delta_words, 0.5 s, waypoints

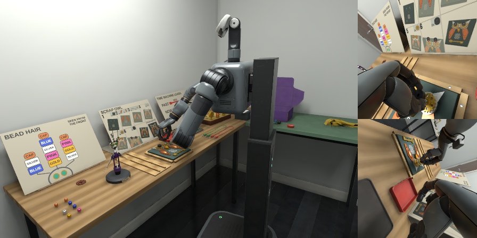R -32 460 1585, -39 90 20, -41 3 -91, 29, tips 17 15 108, 27 77 109, 6 44 74, -13 40 67. L -108 498 1314, -1 100 1, 96 1 30, 18, tips 17 -29 123, 25 -64 125, 6 -64 124, -13 -42 57. Base. Camera 1378, -1 28 96, 100 4 0

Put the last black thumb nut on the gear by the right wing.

R right 0 close 1t500500500i500500500m500499499r500500500 L right 3 down 12 near 2 tipnear 1 close 15t501491498i500504498m500505499r500500500 B500500500
